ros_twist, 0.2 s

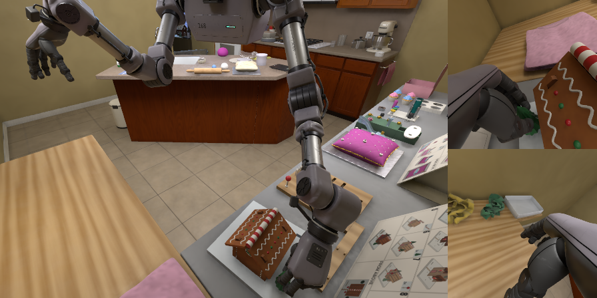R 550 -274 458, 9 2 -100, 23 -97 0, 96, tips 15 -12 123, 26 105 124, 5 106 125, -16 106 122, -40 102 103. L 567 462 74, 5 -25 -97, -100 -4 -4, 14, tips 15 -31 124, 21 -58 125, 5 -61 125, -12 -43 56, -28 -40 50. Base. Camera 855 456 630, -71 -40 -57, -48 88 -1

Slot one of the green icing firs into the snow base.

right_twist: {linear: {x: 0.000, y: 0.000, z: 0.000}, angular: {x: 0.00, y: 0.00, z: 0.00}}
right_gripper: {position: 0.096}
right_thumb: {thumb_x: 0.000, thumb_y: 0.000, thumb_z: 0.000}
right_index: {index_x: 0.000, index_y: 0.000, index_z: 0.000}
right_middle: {middle_x: 0.000, middle_y: 0.000, middle_z: 0.000}
right_ring: {ring_x: 0.000, ring_y: 0.000, ring_z: 0.000}
right_little: {little_x: 0.000, little_y: 0.000, little_z: 0.000}
left_twist: {linear: {x: 0.000, y: 0.000, z: 0.000}, angular: {x: 0.00, y: 0.00, z: 0.00}}
left_gripper: {position: 0.000}
left_thumb: {thumb_x: 0.000, thumb_y: 0.000, thumb_z: 0.000}
left_index: {index_x: 0.000, index_y: 0.000, index_z: 0.000}
left_middle: {middle_x: 0.000, middle_y: 0.000, middle_z: 0.000}
left_ring: {ring_x: 0.000, ring_y: 0.000, ring_z: 0.000}
left_little: {little_x: 0.000, little_y: 0.000, little_z: 0.000}
cmd_vel: {linear: {x: 0.000, y: 0.000}, angular: {z: 0.00}}
